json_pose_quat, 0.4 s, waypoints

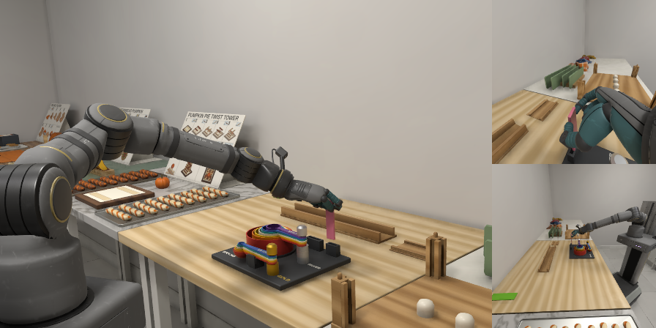R 622 -293 122, 64 -35 -68, -44 -90 5, 10, tips 15 23 91, 15 53 92, 5 37 53. Base. Camera -445 -569 444, 90 40 -19, 40 -92 -6
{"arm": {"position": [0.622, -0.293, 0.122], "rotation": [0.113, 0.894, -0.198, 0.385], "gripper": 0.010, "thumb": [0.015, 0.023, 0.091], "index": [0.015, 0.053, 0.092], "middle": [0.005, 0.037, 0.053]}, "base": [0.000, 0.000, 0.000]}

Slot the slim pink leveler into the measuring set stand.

{"arm": {"position": [0.623, -0.293, 0.119], "rotation": [0.123, 0.888, -0.211, 0.390], "gripper": 0.000, "thumb": [0.015, 0.031, 0.088], "index": [0.016, 0.045, 0.088]}}
